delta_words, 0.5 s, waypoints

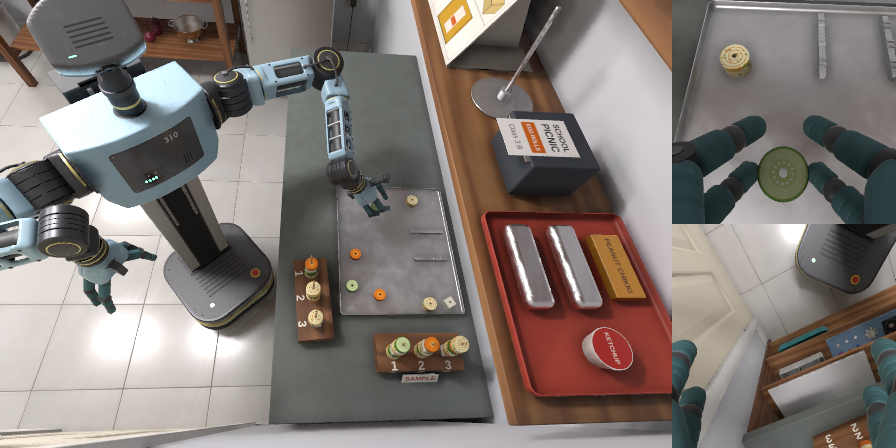R -399 753 263, 0 100 0, 41 0 91, 112, tips 19 -66 131, 19 66 131, -19 66 131, -19 -66 131. L 220 921 592, 64 77 4, 6 0 -100, 23, tips 19 20 130, 19 -19 130, -19 -25 131, -19 24 131. Base. Camera 1027, 7 87 48, 100 -8 0

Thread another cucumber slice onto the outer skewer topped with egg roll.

R near 1 tipaway 0i500500500m500500500r500500500 L left 58 up 76 near 93 cw 3 close 1t500500499i500500500m500505499r500494499 B500500500
